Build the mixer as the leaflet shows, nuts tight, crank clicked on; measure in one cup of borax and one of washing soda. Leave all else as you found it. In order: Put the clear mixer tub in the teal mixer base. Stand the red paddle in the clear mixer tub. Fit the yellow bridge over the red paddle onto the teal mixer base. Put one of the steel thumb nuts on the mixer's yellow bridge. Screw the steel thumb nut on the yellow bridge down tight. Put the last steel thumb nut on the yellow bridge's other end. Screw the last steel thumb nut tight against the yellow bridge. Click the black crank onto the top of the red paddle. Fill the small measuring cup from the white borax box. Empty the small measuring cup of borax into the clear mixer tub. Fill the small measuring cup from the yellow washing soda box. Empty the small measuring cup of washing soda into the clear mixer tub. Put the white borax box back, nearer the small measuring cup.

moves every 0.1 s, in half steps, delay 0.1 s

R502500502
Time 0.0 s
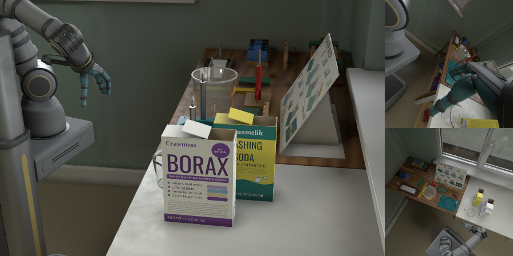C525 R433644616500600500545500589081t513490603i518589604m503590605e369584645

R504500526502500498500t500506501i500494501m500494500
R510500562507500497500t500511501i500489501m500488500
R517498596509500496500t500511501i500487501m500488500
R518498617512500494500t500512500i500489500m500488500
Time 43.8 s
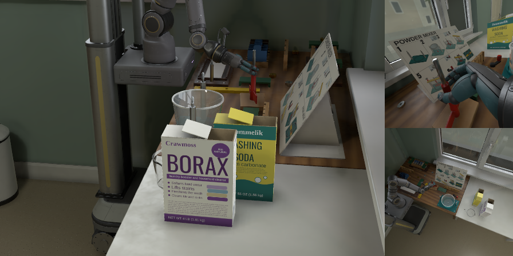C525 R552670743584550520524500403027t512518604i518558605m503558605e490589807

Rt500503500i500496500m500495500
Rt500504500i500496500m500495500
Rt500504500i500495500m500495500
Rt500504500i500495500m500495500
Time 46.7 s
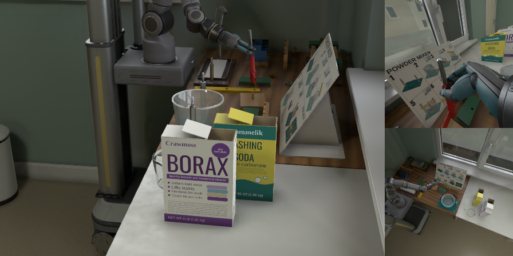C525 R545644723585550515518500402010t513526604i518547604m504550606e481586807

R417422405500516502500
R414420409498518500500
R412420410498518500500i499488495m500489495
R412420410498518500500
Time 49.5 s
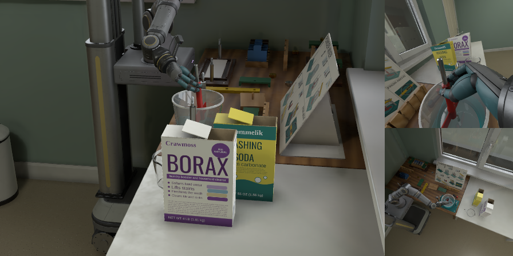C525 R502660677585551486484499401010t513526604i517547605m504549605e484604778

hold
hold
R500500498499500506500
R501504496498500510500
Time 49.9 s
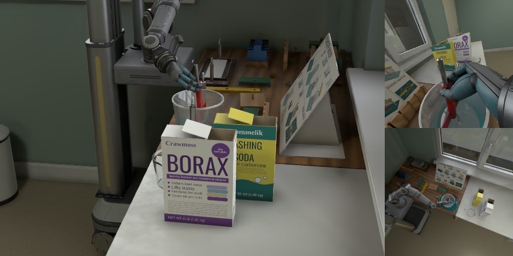C525 R502660677585551486484499401010t513526604i517547605m504549605e484604778

R503506497497500514500
R503506497497500514500
R502504498497500512500
hold
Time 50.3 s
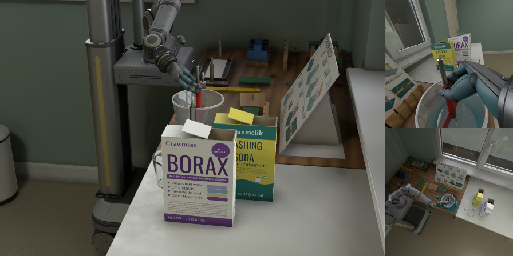C525 R502661676581557485485496401010t513526604i517547605m504549605e485604778

hold
hold
R500500500
R498502500
R496506499502500500500
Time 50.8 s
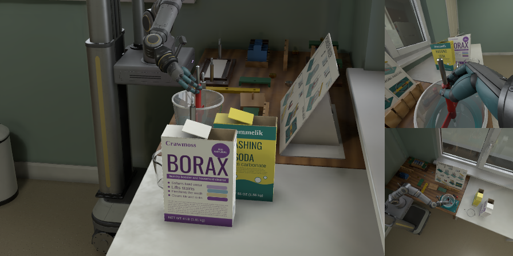C525 R502661676580558485485496401010t513526604i517547605m504549605e485604778

R496508499
R498512500
R500512500
R502514500
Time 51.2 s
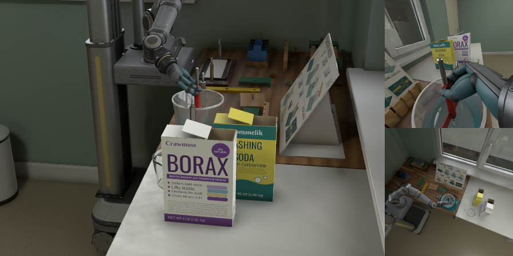C525 R502662676580558485485496401010t513526604i517547605m504549605e485605777

R502498500
R502498500
Rt498521492m500488494
hold
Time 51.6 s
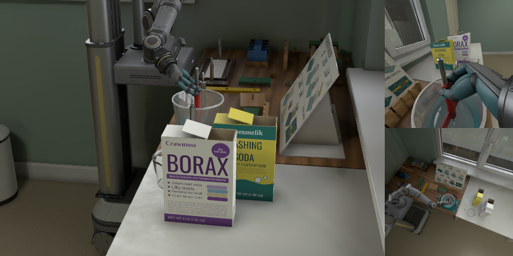C525 R502662676580558485485496401010t513526604i517547605m503549605e485605777

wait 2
R502496500
R502492500
R502490500
hold
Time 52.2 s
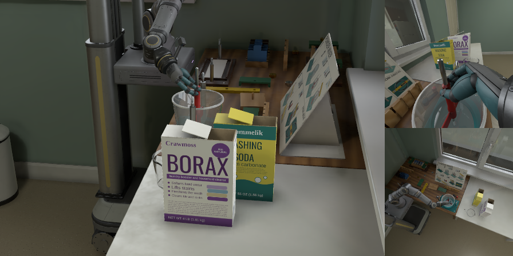C525 R502662676580558485485496401010t512526604i517547604m502549605e485605778

hold
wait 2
R502500500
R504504501502500500500
R506508501
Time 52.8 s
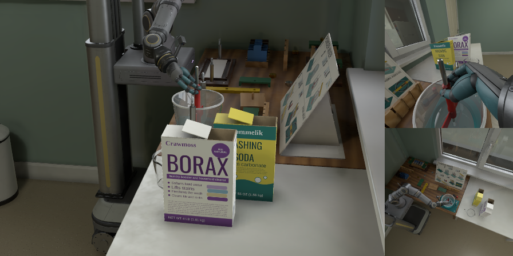C525 R502661676580558485485496401010t512526604i517547604m502549605e485605778

R505512503
R503512503
R502514502
R502514500i500489496
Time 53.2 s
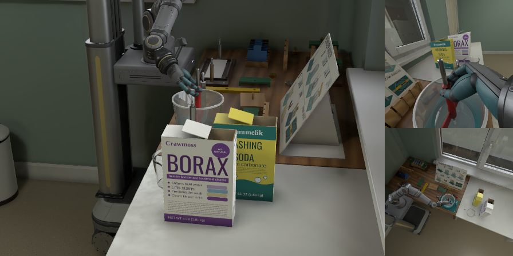C525 R502663676580558486485497401010t512526604i517547604m502549605e485605777

R502514500
R502514500
R500514500t500521492i498491496
R500516500
